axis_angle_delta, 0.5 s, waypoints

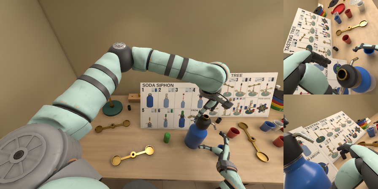R 481 -60 125, 49 83 -26, 87 -49 6, 81, tips 13 -31 89, 18 110 89, 3 110 91. L 492 4 270, -18 8 -98, -89 40 20, 81, tips 12 10 103, 17 -88 105, 3 -89 106. Base. Head 34 38. Camera 96 48 646, 61 44 -66, 56 -83 -4

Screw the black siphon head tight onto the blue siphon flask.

right position: -1.9 1.4 -1.0; rotation: 0.67 0.47 0.58 4.2; thumb: -0.1 0.0 0.0
left position: 0.1 0.0 0.0; thumb: 0.0 0.0 0.0; index: 0.0 -0.1 -0.1
base: 0.0 0.0 0.0
